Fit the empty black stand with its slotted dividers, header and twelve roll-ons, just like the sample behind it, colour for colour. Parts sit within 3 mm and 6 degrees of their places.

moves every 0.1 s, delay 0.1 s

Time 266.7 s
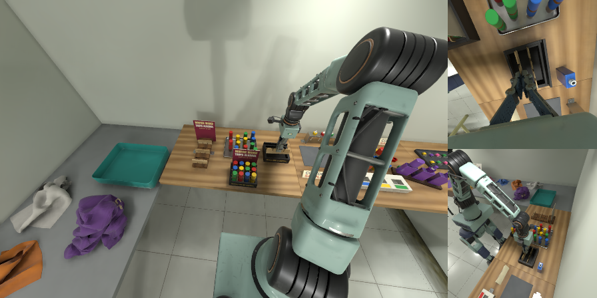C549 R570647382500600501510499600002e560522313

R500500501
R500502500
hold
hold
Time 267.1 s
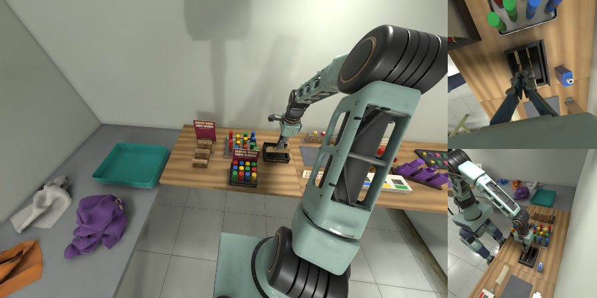C549 R570646382500600501510499600002e560522313

R500503499500500502500
R500506499500500503500
R501507498501500504500
R500506499501499503500
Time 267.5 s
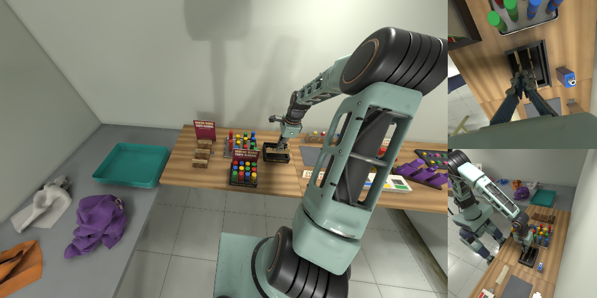C549 R570647382497600501510499600002e562523313

R500505499
R500504500
R500503500
R500503501
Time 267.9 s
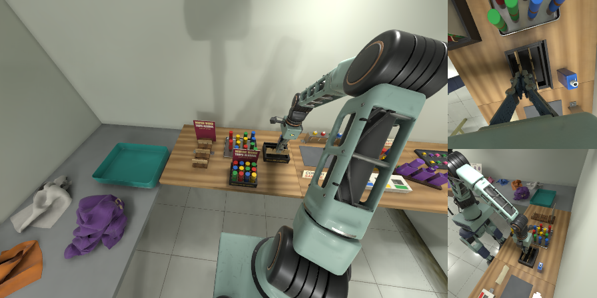C549 R570649382495600502509499600002e564524313

R500503502
R500503503
R500503504
R500503504
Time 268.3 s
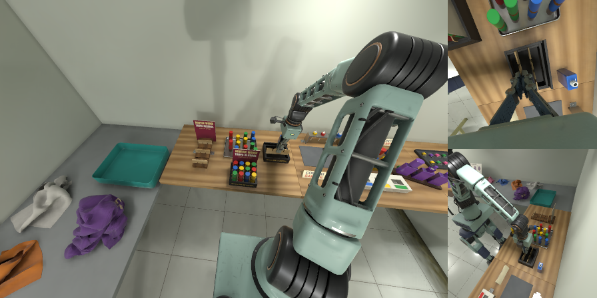C549 R571649383495600501509499600002e564524314

R501504502
R501502499
R499501498
R498501498
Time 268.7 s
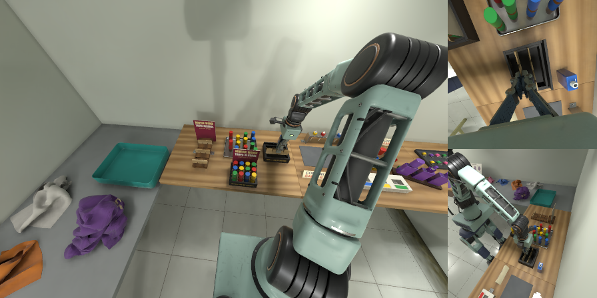C549 R571650382495600502509498600002e564524314

R498502498
R500502498
R501502499
hold
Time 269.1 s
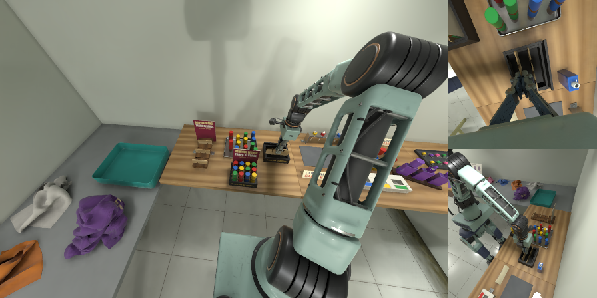C549 R570651382495600502509499600002e564524314

hold
hold
R500505500
R499511500
R499513501499500500500
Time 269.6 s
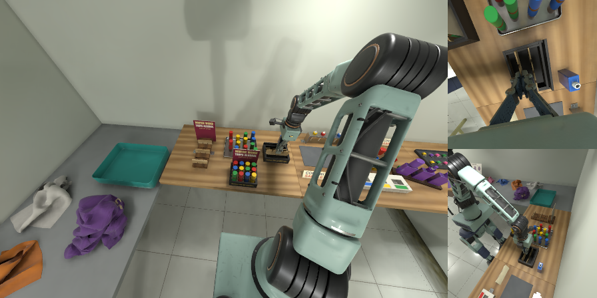C549 R570652382495600502509499600002e564525315

R500512501
R500509500
R500505500500500500510
R500503500500500500509
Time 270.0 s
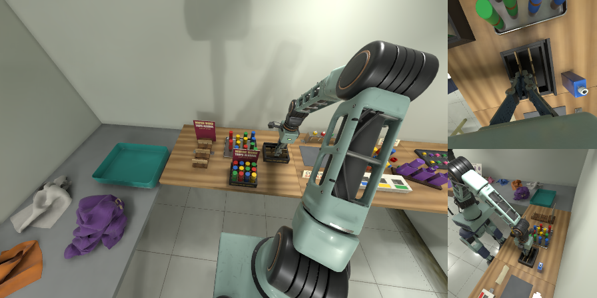C549 R570656382495600501509500600002e565528317

hold
hold
R500498500
R500492500
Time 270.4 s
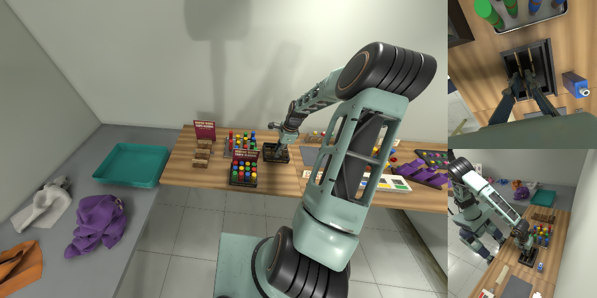C549 R570657382495600501509500600015e565528317

R498483500
R493472500
R485467501
R470470502
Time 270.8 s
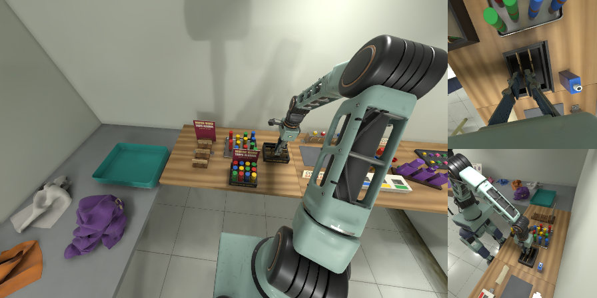C549 R569650382495600501509499600015e563524314

R458478502500500499500
R449486502
R446493503
R445497502499501500500
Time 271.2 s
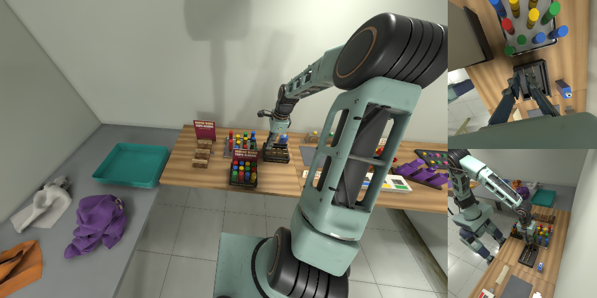C549 R550640383497600501509499600015e552518311

R444500501
R445500500500500499500
R445500498
R446500495
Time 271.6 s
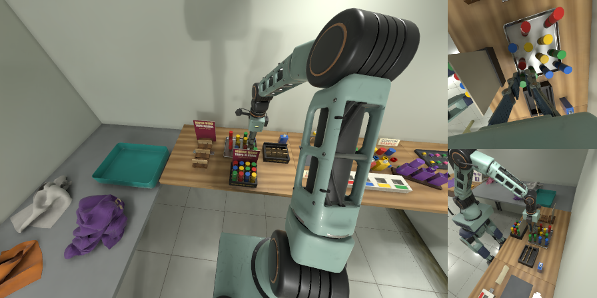C549 R529639383498600501510500600015e543518312

R446500493
R446500491500500500500
R446500489
R446501487499500500500
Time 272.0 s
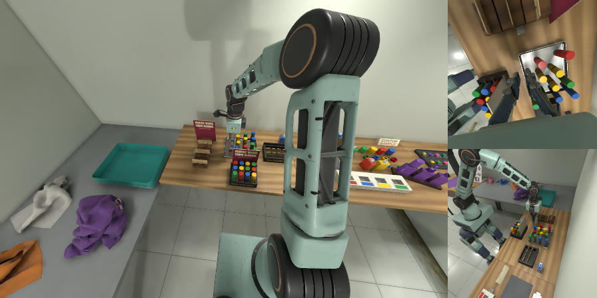C549 R505639380499600501510499600015e533518313

R448501486
R448503486500501499500
R448505485
R455510487
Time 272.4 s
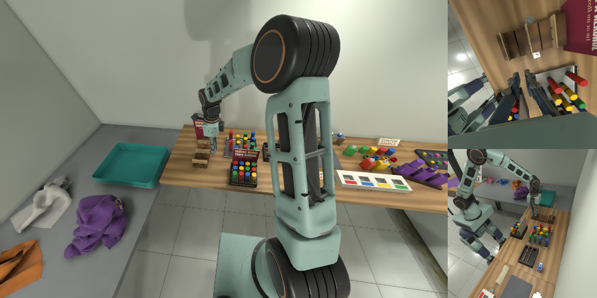C549 R482640373500600500510500599015e522519313

R464515490
R478516494
R489514497
R497508499
